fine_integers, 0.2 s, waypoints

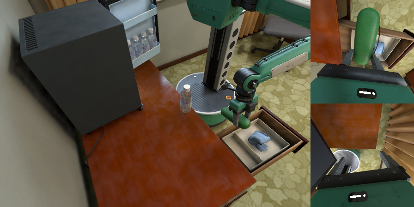R 471 -430 989, 0 0 -100, 0 -100 0, 110. L 513 569 841, 4 23 -97, -98 19 0, 55. Base. Camera 1050 725 1498, -36 -56 -75, -78 62 -9
47128,-43023,98928,-31413,1,21,11000,51345,56880,84094,-18749,22743,2278,5470,0,0,0

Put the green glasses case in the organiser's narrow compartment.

47113,-43082,98849,-31410,-4,17,11000,54042,64725,80534,-18486,22423,2753,4554,-59,-82,8
